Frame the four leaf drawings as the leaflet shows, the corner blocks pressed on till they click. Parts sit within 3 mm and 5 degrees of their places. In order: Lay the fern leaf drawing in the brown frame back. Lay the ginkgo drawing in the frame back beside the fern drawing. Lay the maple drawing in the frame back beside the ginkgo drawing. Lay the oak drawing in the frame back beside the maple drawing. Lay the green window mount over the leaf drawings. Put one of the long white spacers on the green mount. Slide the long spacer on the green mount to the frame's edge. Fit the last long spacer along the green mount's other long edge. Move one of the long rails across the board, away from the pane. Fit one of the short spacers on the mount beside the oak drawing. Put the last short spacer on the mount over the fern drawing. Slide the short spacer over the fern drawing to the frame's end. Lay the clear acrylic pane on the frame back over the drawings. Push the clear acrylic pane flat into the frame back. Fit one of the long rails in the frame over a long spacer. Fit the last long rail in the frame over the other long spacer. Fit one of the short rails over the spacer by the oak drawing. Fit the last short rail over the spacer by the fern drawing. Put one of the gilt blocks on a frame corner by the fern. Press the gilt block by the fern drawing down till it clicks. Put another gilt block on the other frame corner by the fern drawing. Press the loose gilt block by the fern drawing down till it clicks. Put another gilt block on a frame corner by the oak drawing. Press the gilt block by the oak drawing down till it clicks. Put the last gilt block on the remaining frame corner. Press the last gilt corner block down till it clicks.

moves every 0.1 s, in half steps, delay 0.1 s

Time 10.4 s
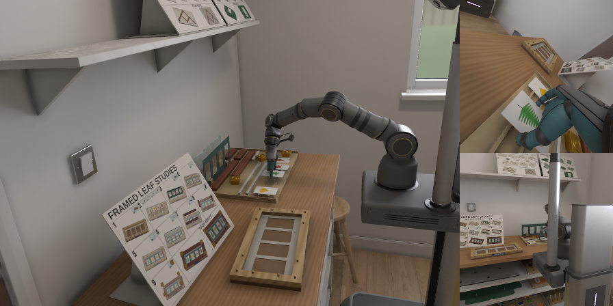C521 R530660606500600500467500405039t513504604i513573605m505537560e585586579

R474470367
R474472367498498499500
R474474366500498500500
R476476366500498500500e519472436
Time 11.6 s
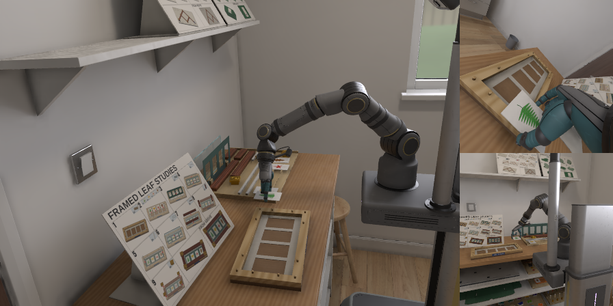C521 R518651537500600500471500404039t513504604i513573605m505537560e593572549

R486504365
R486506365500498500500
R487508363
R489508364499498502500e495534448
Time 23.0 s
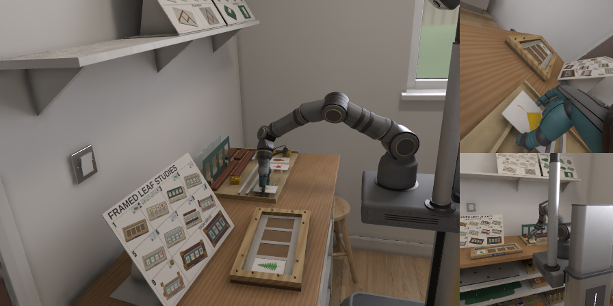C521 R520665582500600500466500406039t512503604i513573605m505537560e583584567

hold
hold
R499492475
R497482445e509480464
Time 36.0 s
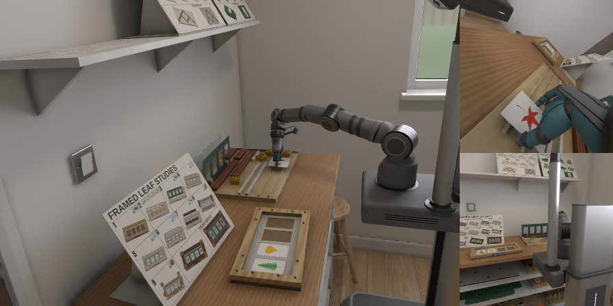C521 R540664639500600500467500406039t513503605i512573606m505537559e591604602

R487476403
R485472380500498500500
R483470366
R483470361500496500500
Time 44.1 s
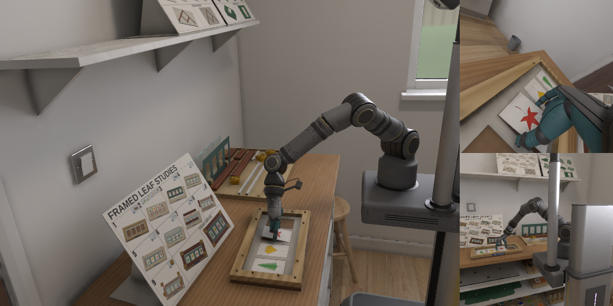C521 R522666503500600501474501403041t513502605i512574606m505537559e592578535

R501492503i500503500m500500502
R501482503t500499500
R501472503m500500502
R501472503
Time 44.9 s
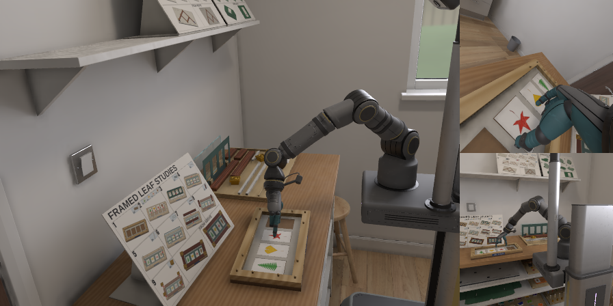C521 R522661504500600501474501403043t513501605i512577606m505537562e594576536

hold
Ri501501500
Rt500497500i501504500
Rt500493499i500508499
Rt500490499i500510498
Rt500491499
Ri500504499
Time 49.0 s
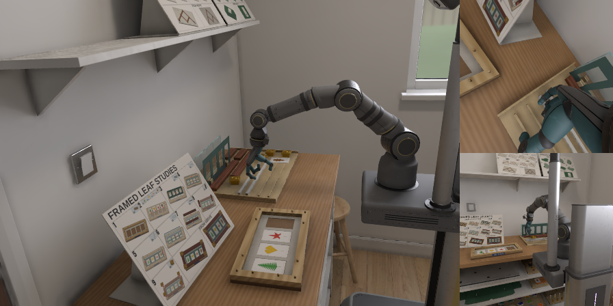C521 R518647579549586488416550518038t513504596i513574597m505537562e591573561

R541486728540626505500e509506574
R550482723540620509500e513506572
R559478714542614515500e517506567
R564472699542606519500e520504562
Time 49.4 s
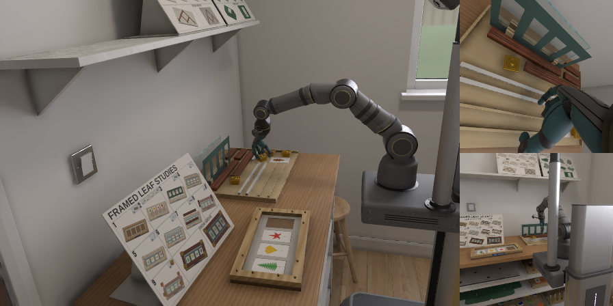C521 R524645617534591477451538579038t513504596i513574597m505537562e592574574

R568470683541596521500e523504557
R567468663538584522500e522502549
R566470639535572520500e521502542
R558472615531560518500e518502534
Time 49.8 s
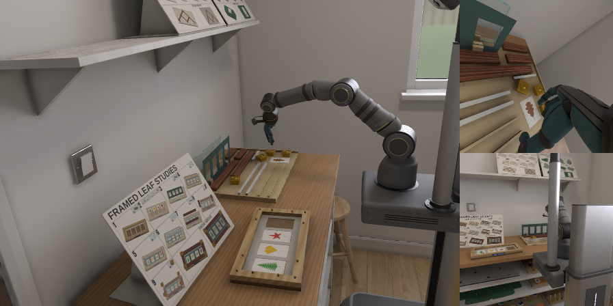C521 R534640647512598486499514599038t513504596i513574597m505537562e596575584

R548476590526548515500e516502526
R536482566520534510500e512502520
R524488541512520506500e507502513
R512494520507510504500
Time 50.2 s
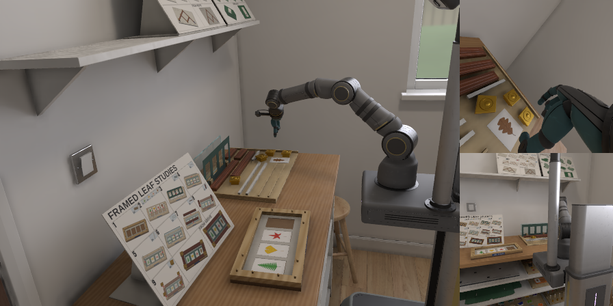C521 R542636662501600498525502597038t513504596i513574597m505537562e598575589

hold
hold
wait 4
R498500499
hold
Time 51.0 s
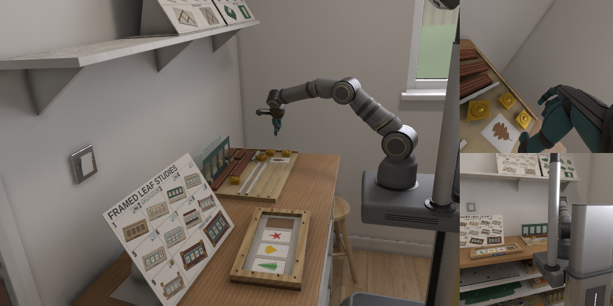C521 R543636664500600500528500596038t513504596i513574597m505537562e599575590

hold
hold
R502518501
R502540501
R502568501
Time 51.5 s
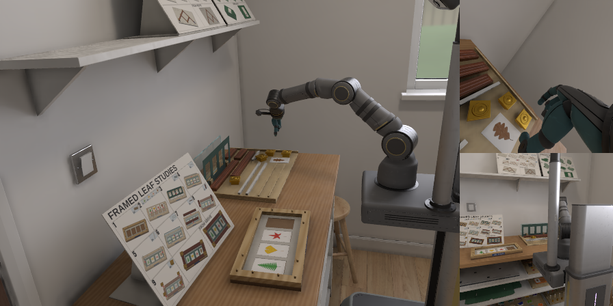C521 R542636664500600500528500596038t513504596i513574597m505537562e599575590

R500584500
R500590500
R501588498
R501570498
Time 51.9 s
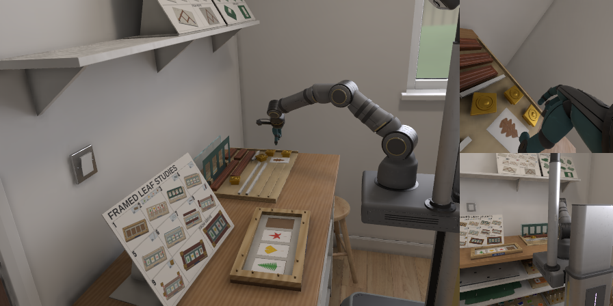C521 R543649664500600500528500596038t513504596i513574597m505537562e596578591

R500552500
R500530500
hold
R500504500
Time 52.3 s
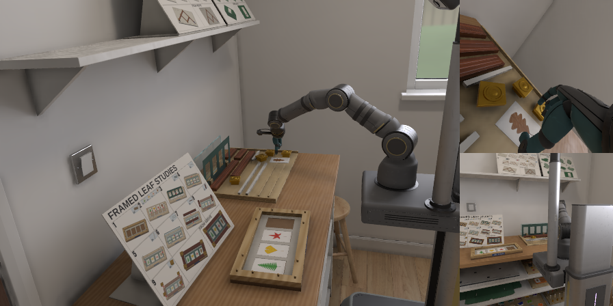C521 R543659664500600500528500596038t513504596i513574597m505537562e594582592

hold
hold
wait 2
R500510500
R500520500
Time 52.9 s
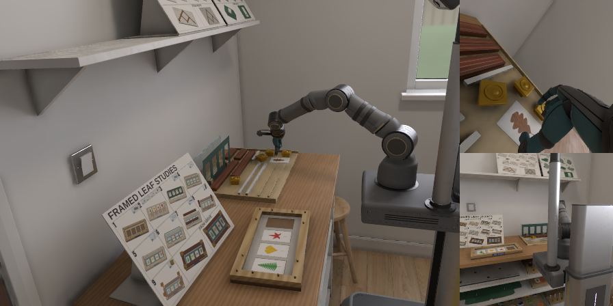C521 R543660664500600500527500596038t513504596i513574597m505537562e594582592

R503530499
R503532499498500499500
R503536499
R500536500
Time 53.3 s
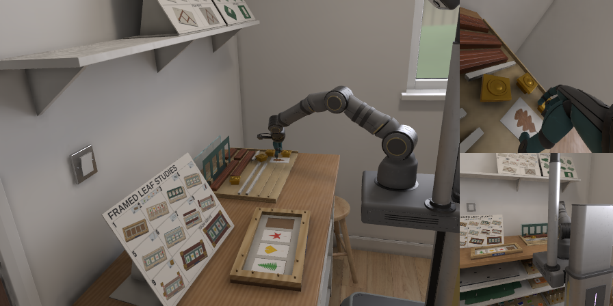C521 R543664663500600500527500596038t513504596i513574597m505537562e593583592

R500530500
R500520500
R500514500
R500512500
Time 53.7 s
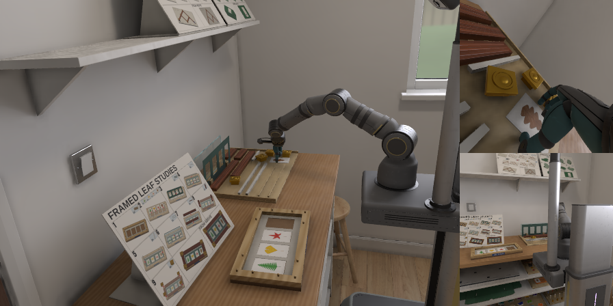C521 R543669663500600499528501596038t513504596i513574597m505537562e592586593

hold
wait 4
Ri500500501
Rt499500500
hold
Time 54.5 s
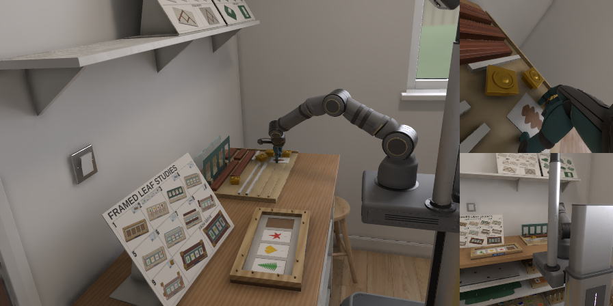C521 R543670663500600500528500596038t513504596i513574596m505537562e591586593

hold
R500508500t500504496i500496496
Rt500503500i500497500
Rt500505500i500494500m500500497
Rt500505500i500495500
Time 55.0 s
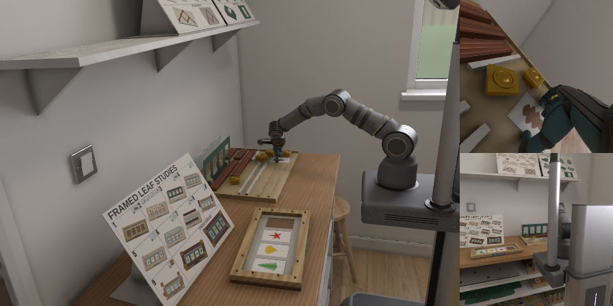C521 R543670664500600500528500596035t513507594i512572595m505537562e591587593

Ri501495499
Rm500500497
hold
Rm500500497
R498502499m500500497
R498494499
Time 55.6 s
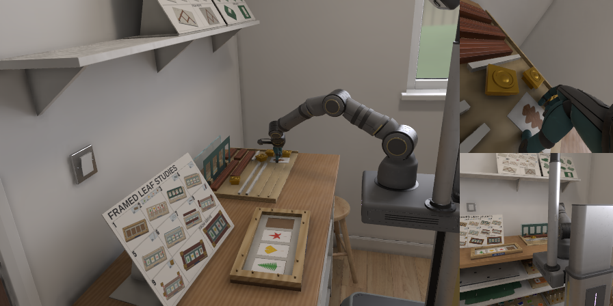C521 R543670664500600500528500596034t513507594i513571594m505537556e591587593

R498488499
R500482500
R500480500
R500478500
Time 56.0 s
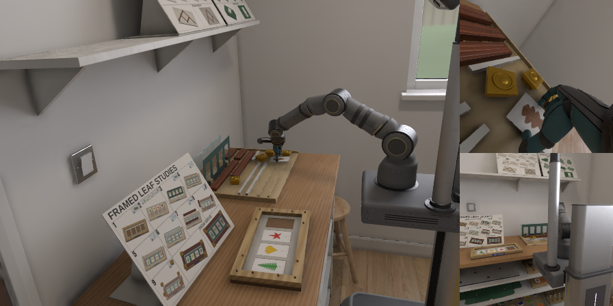C521 R543668663500600499527501596034t513507594i513571595m505537555e592586593

R500482500
hold
hold
hold
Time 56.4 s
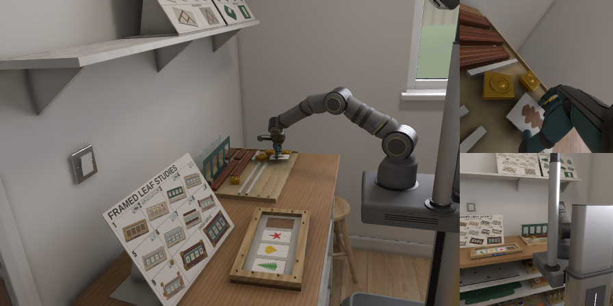C521 R543666663500600499527501596034t513507594i513571595m505537555e592585592

hold
R497480483
R495458461
R492430437
R491416421501500503500e530434455
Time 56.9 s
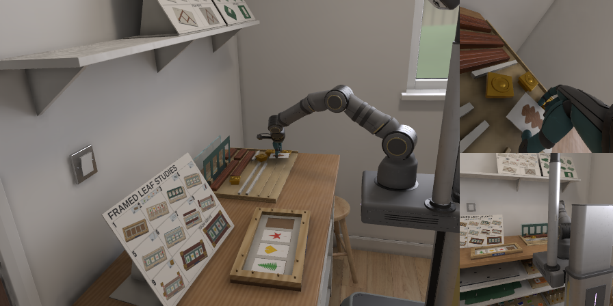C521 R542662660500600499527501596034t513507594i513571595m505537555e593582591

R489412407
R488418397
R485432384
R484448377500500500500
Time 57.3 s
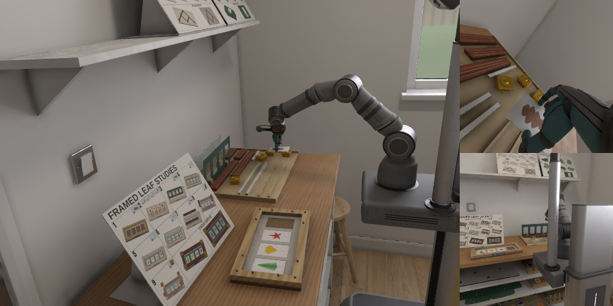C521 R540648644498600500527500596034t513507594i513571595m505537555e598571582

R483468370
R482484367
R482494365499500502500
R482498365
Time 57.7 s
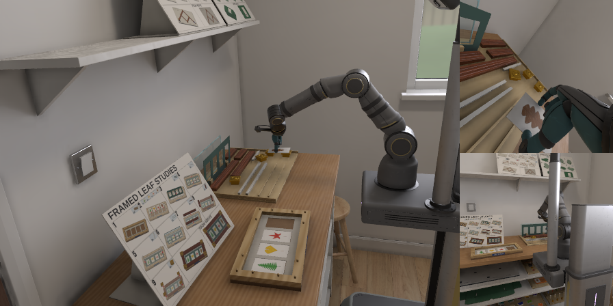C521 R537642623498600501527500596034t513507594i513571595m505537555e602565573

R483500366
R483500366
R483500366500500500500
R483500366
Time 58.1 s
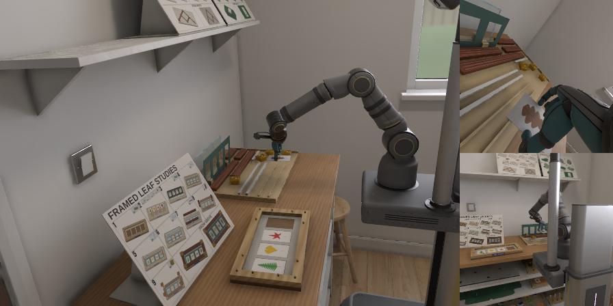C521 R535642600497600501527500596034t513507594i513571595m505537555e603563566

R483500366499500502500
R483500366t501504500m500501500
R483500366499500502500e481516468
R483500366e474520467
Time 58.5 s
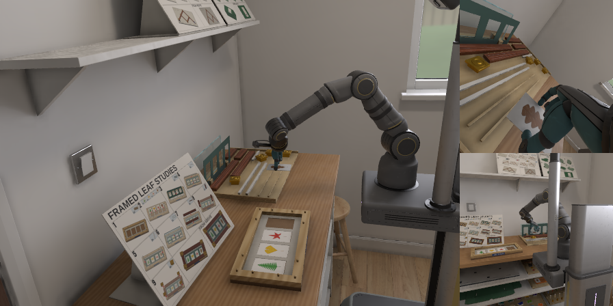C521 R532642577496600501527500596034t513507594i513571595m505537554e601564559

R483500366501500503500
R482502367
R482512367
R482522369
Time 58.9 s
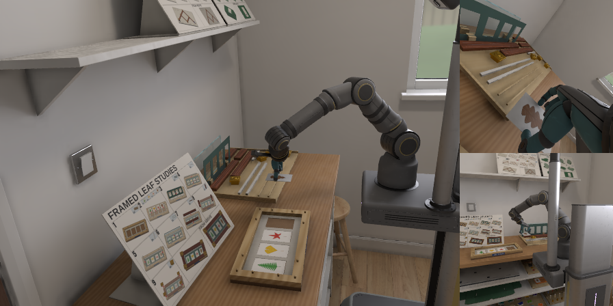C521 R529643555495600501527500596035t513507594i513571595m505538555e597567553

R484538373
R485550380499500502500
R486564392
R487570406
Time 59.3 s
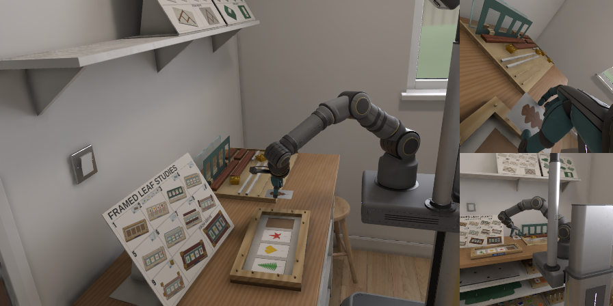C521 R526649533494600502527500596035t513507594i513571595m505538555e591576543

R492568437
R496560469499500502500
R500540491
hold
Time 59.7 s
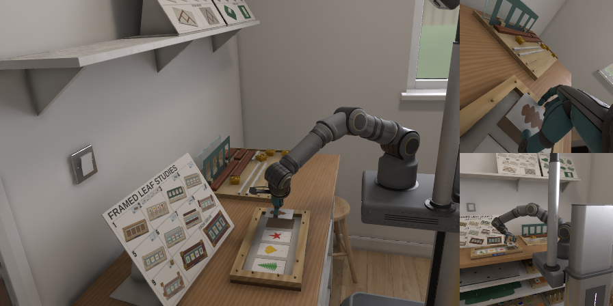C521 R525660523494600502527500596035t513507594i513571595m505538555e586587536

hold
hold
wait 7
R500498504
hold
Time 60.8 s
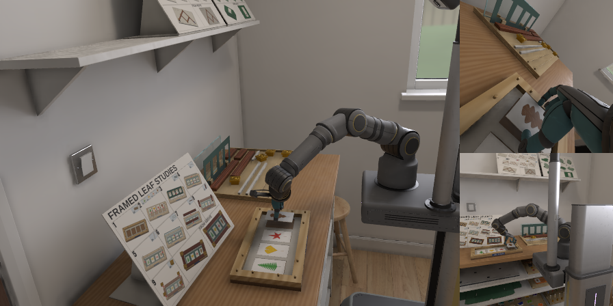C521 R525662523493600501527501596035t513507594i513571595m505538555e586588535

hold
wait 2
R501508503
R502518501498498499500
R502524501
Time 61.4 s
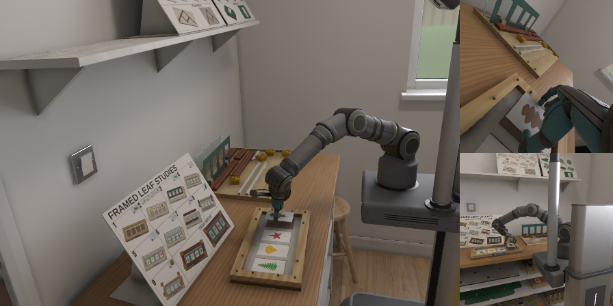C521 R525662523493600501527501596035t513507594i513571595m505538555e586588535

R502522501498498499500
R501514503
hold
hold
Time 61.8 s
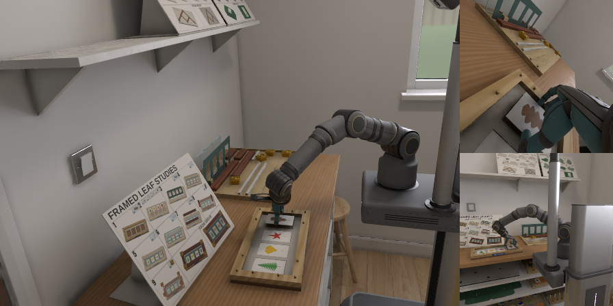C521 R525666523494600501526501597035t513507594i513571595m505538555e585589535

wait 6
R500500500498500499500
hold
R500500500499500497500
hold
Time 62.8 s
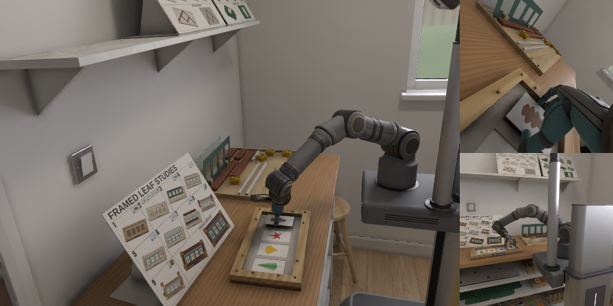C521 R525666523494600500526502597035t513507594i513571595m505538555e585589535

hold
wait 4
Rt500502500i500498500
Rt500501500i500499500
Rt500499501i500501501
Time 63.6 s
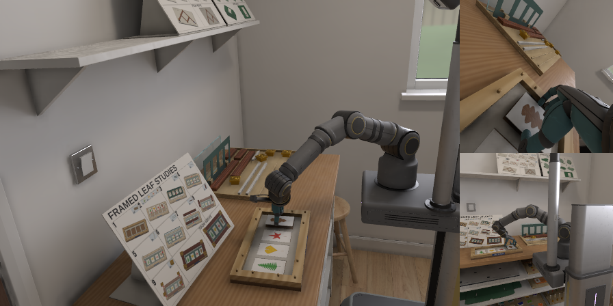C521 R525666523495600500526501597035t513507594i513571595m505538555e585590535

Rt500498502i500501502
Ri500502502
Rm500499504
Ri500501500m500499506
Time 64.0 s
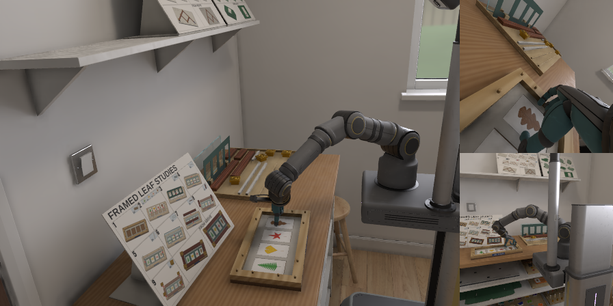C521 R525666523495600500526501597037t513505596i513573597m505537555e585590535

Ri500501500m500499506
R501498503m500500504
R502488501
R502476501
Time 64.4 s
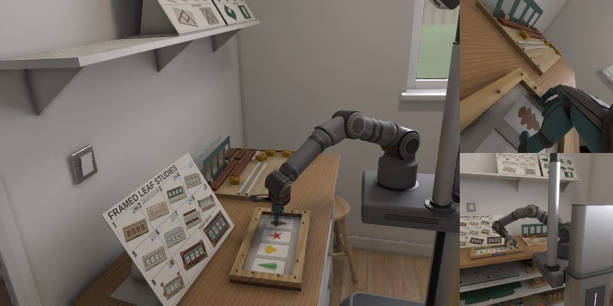C521 R525666523495600500526501597037t513505596i513574597m505536561e585590535

R502470501t499499500m500500501
R501472503
hold
hold
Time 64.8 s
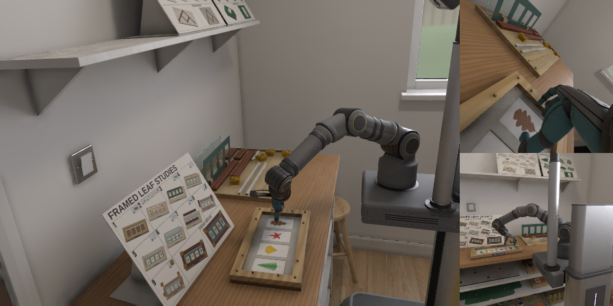C521 R525662523495600500526501597038t513505596i513574597m505536562e586588536

R499496502
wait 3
Ri500501501
Rt501497504i501505505m500501510
Rt501491507i502510507m499509527
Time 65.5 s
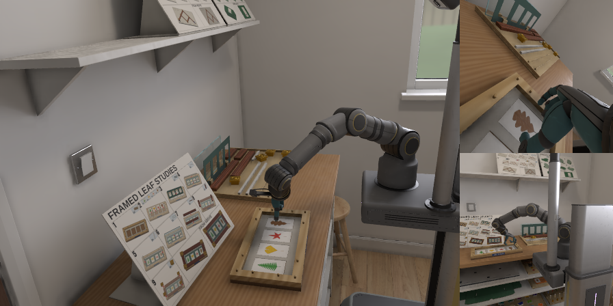C521 R525661523495600500526501597038t513505596i513574597m505536562e586588536

Rt502487507i504510507m498533539
Ri504506503m499550531
Rt499495500i503504500m500538515
Rt499498499m500522501
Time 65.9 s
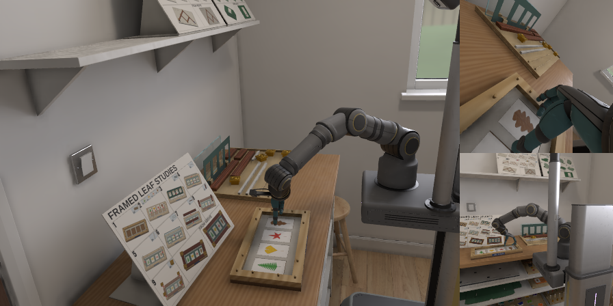C521 R525661523495600500526501597072t514492604i516587605m503564603e586588536

Rm500510500
hold
Rm500504500
hold
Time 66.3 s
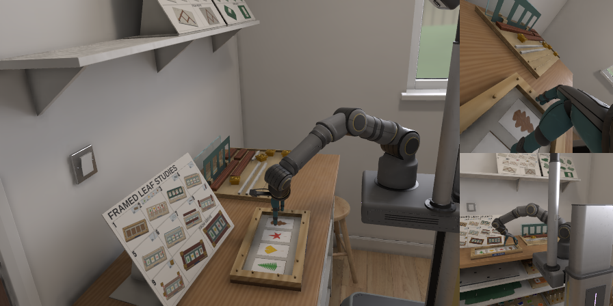C521 R525661523495600500526501597081t513490603i518586605m504589605e586588536

hold
R491484522502492501500t499511502i500497500m500496500
R480466544504482500500t499516502i500492500m500490500
R468446571506472501500t500517501i500491499m500487500e510460537
R461434585507466499500t500512500i500494499m500488500
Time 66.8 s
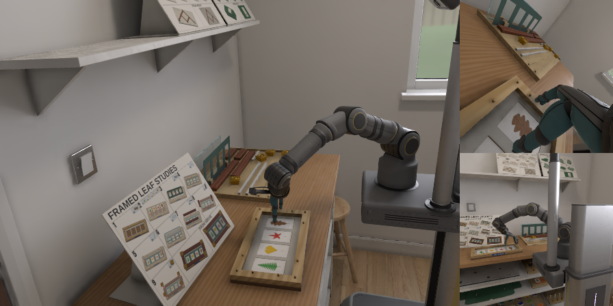C521 R524659525495600501523500597073t513498604i517581607m504585605e586586537

R455426596509462500500t500510500i500493499m500488500
R453424600509460500500t500512500i500489500m500488500
R453422602511460501500t500512500i500488500m500488500
R453422604512460499500t500511500i500488500m500488500
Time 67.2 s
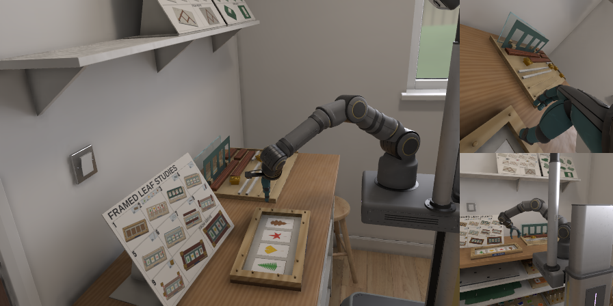C521 R516648540495600504502496600044t513513605i517570605m504570605e589578544

R452422606512460499500t500508500i500488500m500488500
R452426606511460501500t500503500i500495500m500495500
R450430607510458503500t500503500i500494500m500495500
R451436610510458503500t500502499i500497499m500499499
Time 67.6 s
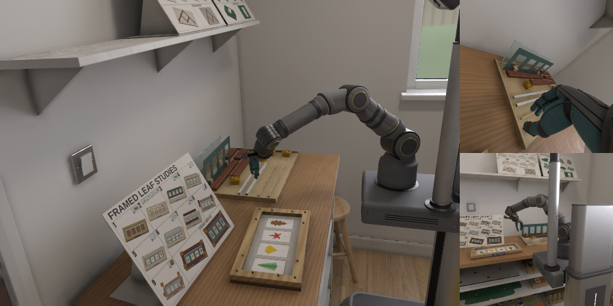C521 R508635557494599509479490597020t513524605i517557606m504556605e592572551

R449444613512456504500t501507498i500495499m500497499
R447450617512454504500t500501500i500499500m499500500
R446458618511454505500t500503499i500498499m500499500
R445466620510452507500t500504499i500497499m500499500
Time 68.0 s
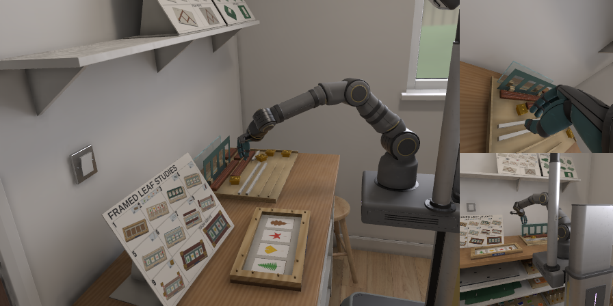C521 R499625576490599513455484588013t513528604i517552605m503554605e595569558

R444476622509452509500t500498501i500501501m500499501
R445484625509452509500
R442490626509452509500
R442496626509452509500
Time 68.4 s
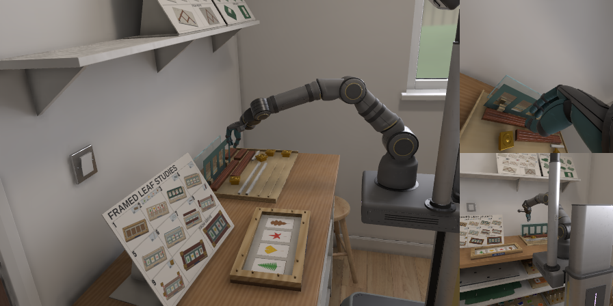C521 R490621596483597515434478571014t513527604i517553605m503554606e595569568

R442498626508450511500
R443502624508452511500
R449506613508456511500
R454512602508462511500
